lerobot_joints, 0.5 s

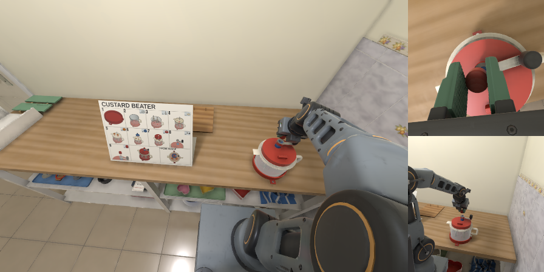R joints 22 -15 129 11 37 160, 411 -119 213, 50 -8 -86, -16 -99 0, 24. Torso joints 463. Base. Camera 17 173 627, 65 5 -76, 8 -100 0
{"j1.pos": 22.1, "j2.pos": -14.9, "j3.pos": 128.8, "j4.pos": 11.3, "j5.pos": 37.0, "j6.pos": 159.8, "grip.pos": 25, "t1.pos": 462.5, "forward.pos": 0.0, "left.pos": 0.0, "turn_left.pos": 0.0}

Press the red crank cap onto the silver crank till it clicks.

{"j1.pos": 23.1, "j2.pos": -14.4, "j3.pos": 129.7, "j4.pos": 11.4, "j5.pos": 36.0, "j6.pos": 159.2, "grip.pos": 0, "t1.pos": 462.5, "forward.pos": 0.0, "left.pos": 0.0, "turn_left.pos": 0.0}
